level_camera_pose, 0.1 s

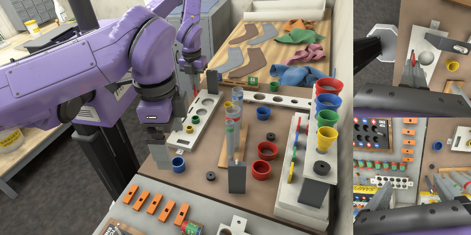R -66 326 323, 0 100 0, 20 0 98, 94. L -3 492 787, 0 100 1, 90 1 -44, 5. Base. Camera 583, -10 63 77, 99 16 0
R484581331500600500520500598094 L499623447500600501590501456005 B500500500

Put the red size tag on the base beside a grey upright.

L499629447500600501590500455000
